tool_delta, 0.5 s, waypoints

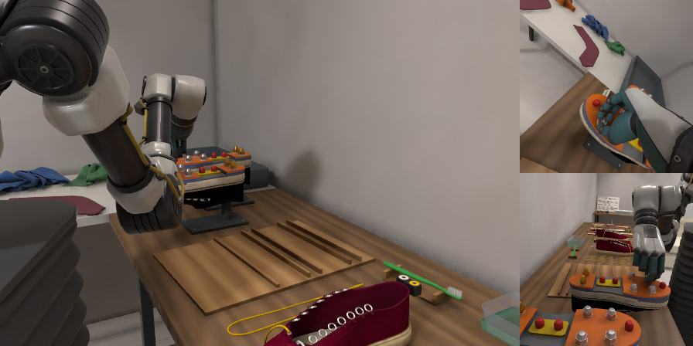R -227 248 1047, 0 100 0, -54 0 84, 6, tips 17 34 123, 28 53 123, 7 58 124, -10 40 63, -21 39 57. Base. Camera 418, 0 24 97, 100 1 0

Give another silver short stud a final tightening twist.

R501501500500501589494t502526489i493495498m499487494r500501495l500501496 B500500500
